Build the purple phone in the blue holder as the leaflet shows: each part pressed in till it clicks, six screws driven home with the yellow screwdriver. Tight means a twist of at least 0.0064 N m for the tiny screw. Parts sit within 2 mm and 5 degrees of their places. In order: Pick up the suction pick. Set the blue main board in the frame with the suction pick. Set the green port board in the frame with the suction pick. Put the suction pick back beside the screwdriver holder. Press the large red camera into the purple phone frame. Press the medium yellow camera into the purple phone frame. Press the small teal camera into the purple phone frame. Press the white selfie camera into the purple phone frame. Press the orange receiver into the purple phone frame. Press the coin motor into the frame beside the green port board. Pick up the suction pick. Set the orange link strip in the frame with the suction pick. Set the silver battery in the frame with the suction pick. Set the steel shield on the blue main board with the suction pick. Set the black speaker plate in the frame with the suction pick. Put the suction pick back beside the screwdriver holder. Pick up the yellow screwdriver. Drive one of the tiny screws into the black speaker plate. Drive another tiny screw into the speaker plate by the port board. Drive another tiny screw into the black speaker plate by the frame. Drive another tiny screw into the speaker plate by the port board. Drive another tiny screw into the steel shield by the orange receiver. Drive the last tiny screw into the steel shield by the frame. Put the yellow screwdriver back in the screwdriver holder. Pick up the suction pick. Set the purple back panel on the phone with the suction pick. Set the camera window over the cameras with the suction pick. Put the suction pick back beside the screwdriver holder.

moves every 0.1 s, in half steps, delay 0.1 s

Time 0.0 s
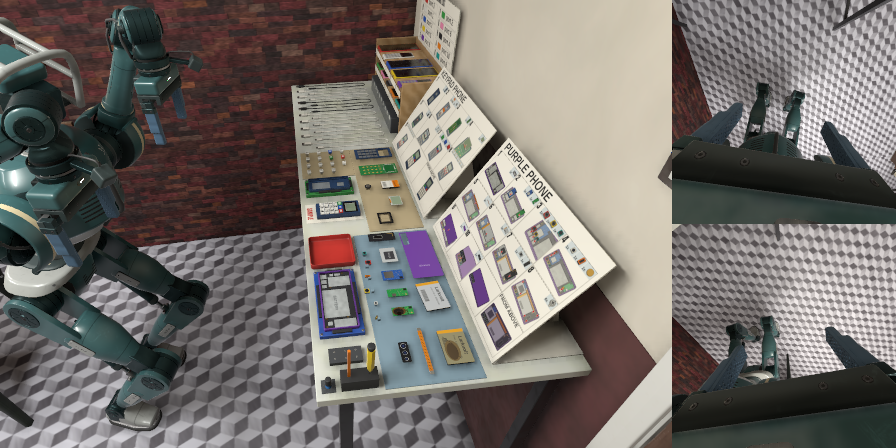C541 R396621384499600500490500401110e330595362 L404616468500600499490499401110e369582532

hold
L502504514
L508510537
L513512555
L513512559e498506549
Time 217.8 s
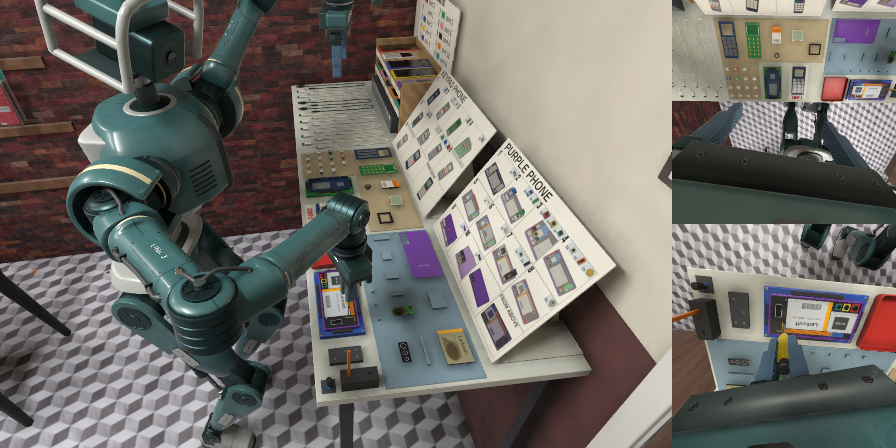C541 R501674395499600500479500598013e455611336 L499597507500600499489499401110e449567557

R500508500500618500500
R500508500500618500500
R500508500500618500500
R500508500500618500500e500496500
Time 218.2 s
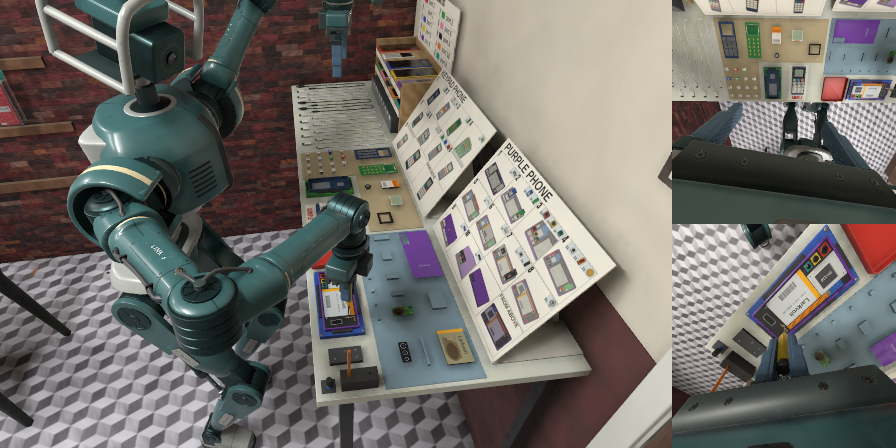C541 R501674395499600500560500580013e456612336 L499597507500600499489499401110e449567557

R500508500500618500500e500494500
R500508500500620500500e500496500
R500508500500620500500
R500508500500612500500
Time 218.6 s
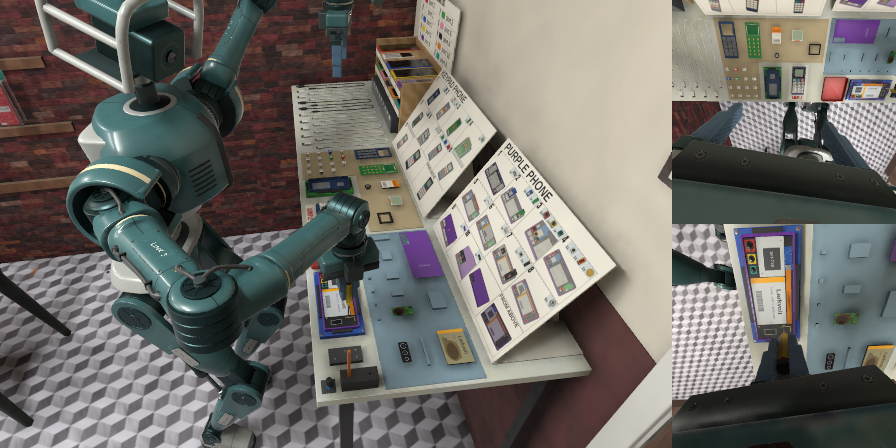C541 R501674395500600500598500518013e456610336 L499597507500600499489499401110e449566557

R500502500500572500500
R500498500502520500500
R500496500502458500500
R500496500500412500500
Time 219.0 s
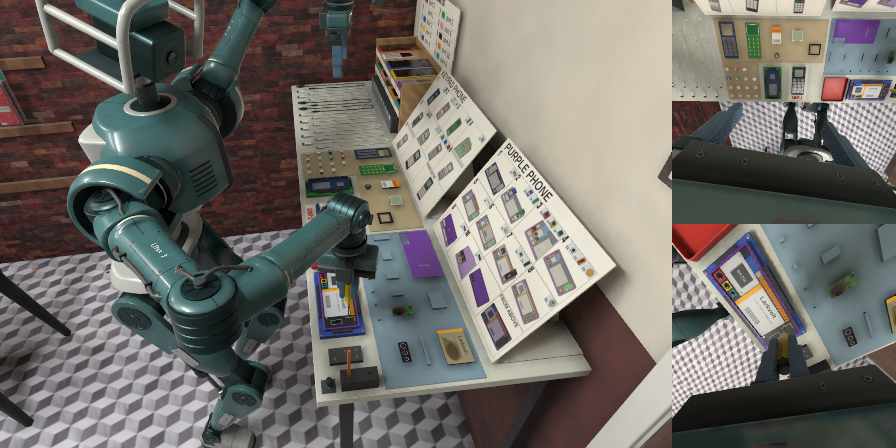C541 R501673395500600501598500482013e455611336 L499597507500600499489499401110e449567557

R500498500500390500500e503496504
R500500500500384500500
R500498500500382500500
R498498500500384500500
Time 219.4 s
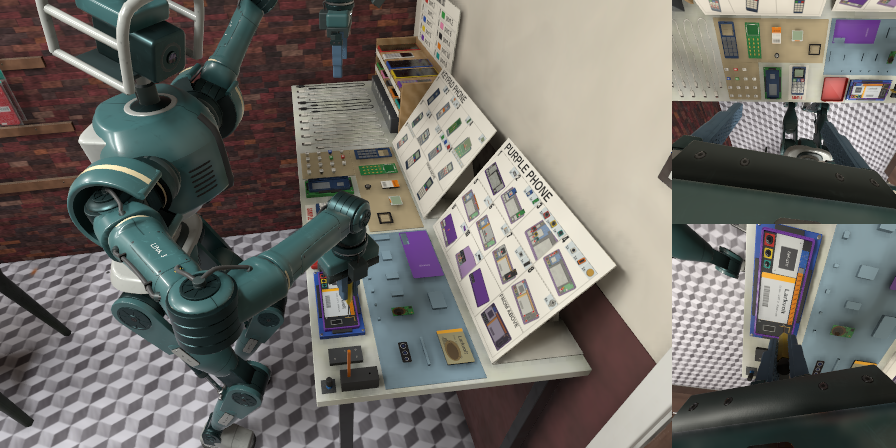C541 R501673395499600501581500558013e455610336 L499597507500600499489499401110e449567557

R498500500500382500500
R500502498500386500500
R500500498500384498500e498498498
R500500500500384498500
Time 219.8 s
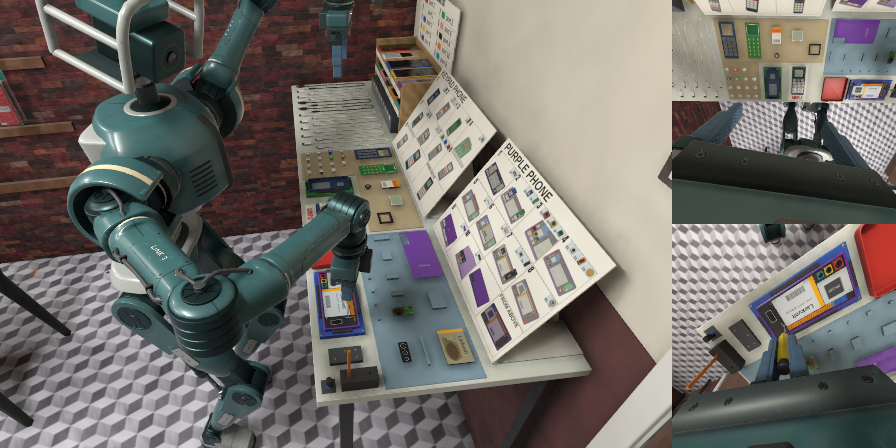C541 R501673395499600500499500600013e455612336 L499597507500600499489499401110e449567557

R500500500500382500500
R500500500500382502500
R502500500500386500500
R500500500500384500500e500498500
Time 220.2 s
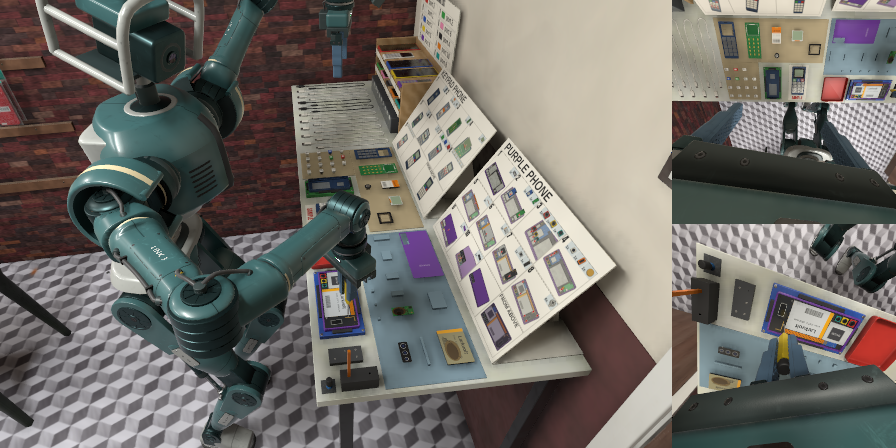C541 R501673395499600500424500565013e455613336 L499597507500600499489499401110e449567557

R500500498500384500500
R500500500502384500500
R502502500502382500500
R502500500500384500500e500498500
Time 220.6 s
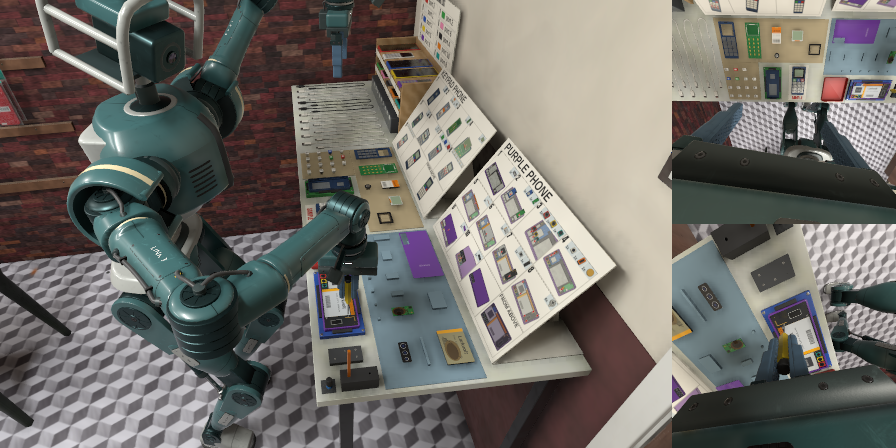C541 R501673395500600501401500485013e455613335 L499597507500600499489499401110e449567557

R502498500500384500500
R500498500500384500500
R500502500500384500500
R500502500500384500500
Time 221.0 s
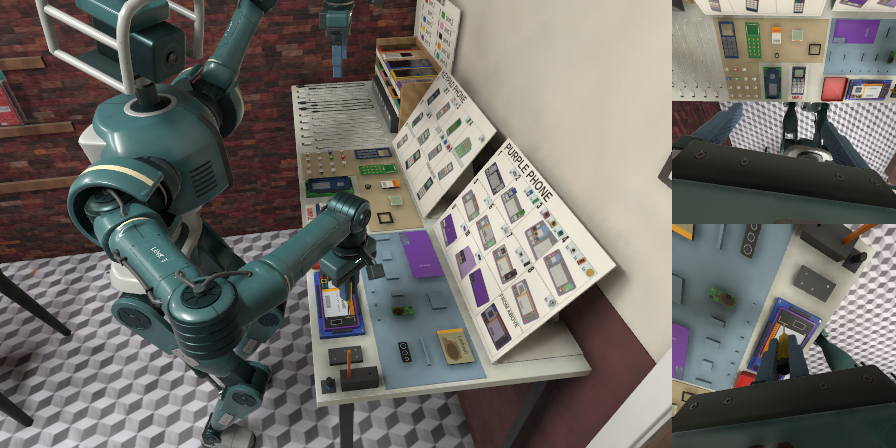C541 R501673395499600501437500422013e455613336 L499597507500600499489499401110e449567557

R500500502500384500500e500496500
R500502502500386500500
R500502500500382498500
R500504500500390500500
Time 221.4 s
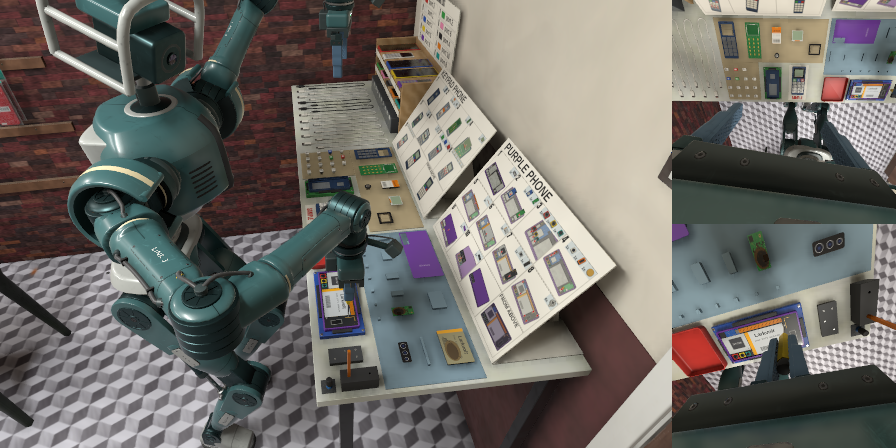C541 R501673395500600501529501404013e455614336 L499597507500600499489499401110e448567557

R500504500500432500500
R500504500500474500500
R500506500
R500508500
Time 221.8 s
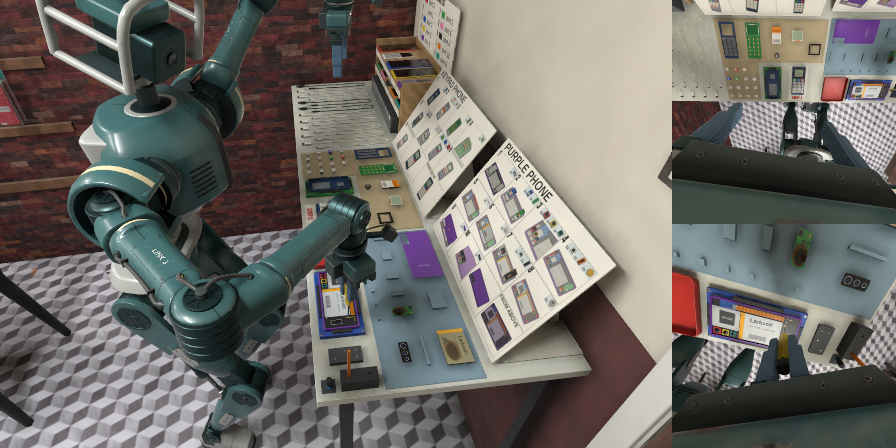C541 R501674395500600501556501417013e455614336 L499597507500600499489499401110e449567557

R500510500
hold
hold
hold
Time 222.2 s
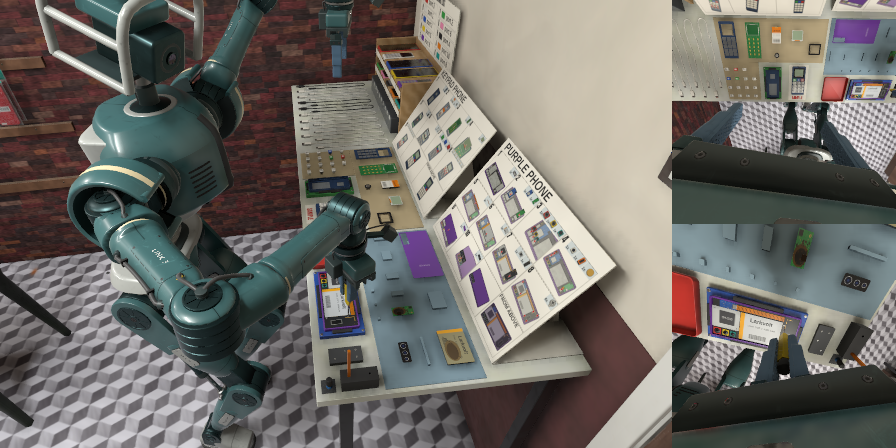C541 R501674395500600500556501417013e455614336 L499597507500600499489499401110e449567557

hold
R500508498500548500500
R500508498500596500500e500498500
R500510498500616500500e500498500
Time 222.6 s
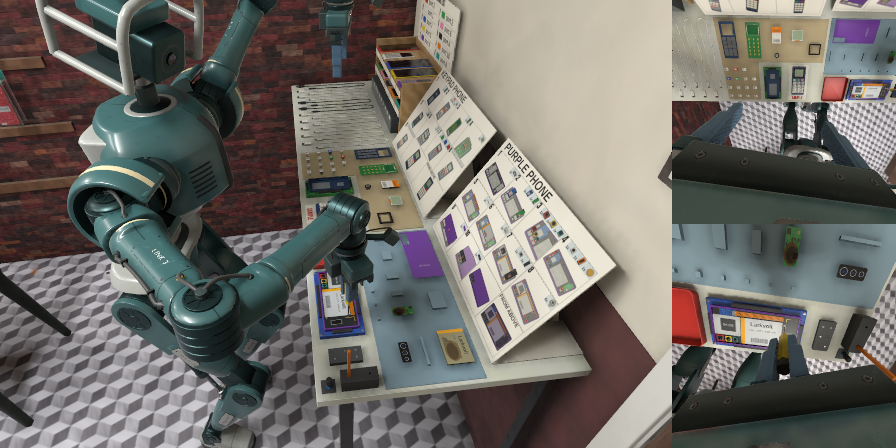C541 R501674395500600500527501404013e455614336 L499597507500600499489499401110e449567557

R500510498500618500500e500500500
R500508498500616500500
R500508498500618500500
R500508498500620502500e500498500
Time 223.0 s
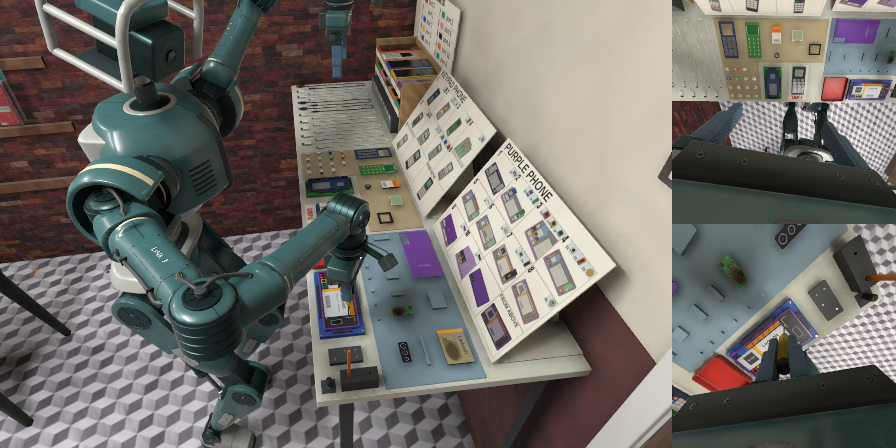C541 R501674395500600500455500411013e455614336 L499597507500600499489499401110e449566557

R500508498500618500500e498496498
R498508500500620500500e500500500
R498508500500618500500e500502500
R498508500500618500500
